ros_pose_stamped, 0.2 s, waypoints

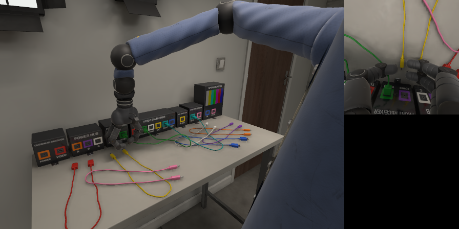R 766 -1 45, 11 1 -99, -10 99 0, 17, tips 0 -20 157, 15 19 159, -15 20 159. Base. Camera 82 250 423, 77 -55 -33, -58 -81 0
pose: {position: {x: 0.7655, y: -0.0014, z: 0.0451}, orientation: {x: -0.050, y: 0.997, z: 0.004, w: 0.055}}
gripper: {position: 0.0169}
thumb: {thumb_x: 0.0000, thumb_y: -0.0199, thumb_z: 0.1574}
index: {index_x: 0.0152, index_y: 0.0193, index_z: 0.1594}
middle: {middle_x: -0.0152, middle_y: 0.0198, middle_z: 0.1592}
base: {forward: 0.0000, left: 0.0000, turn_left: 0.000}

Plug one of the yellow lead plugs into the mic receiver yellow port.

pose: {position: {x: 0.7635, y: -0.0005, z: 0.0433}, orientation: {x: -0.056, y: 0.997, z: 0.002, w: 0.057}}
gripper: {position: 0.0216}
thumb: {thumb_x: 0.0000, thumb_y: -0.0228, thumb_z: 0.1590}
index: {index_x: 0.0152, index_y: 0.0215, index_z: 0.1605}
middle: {middle_x: -0.0152, middle_y: 0.0215, middle_z: 0.1604}
base: {forward: 0.0002, left: 0.0000, turn_left: 0.000}
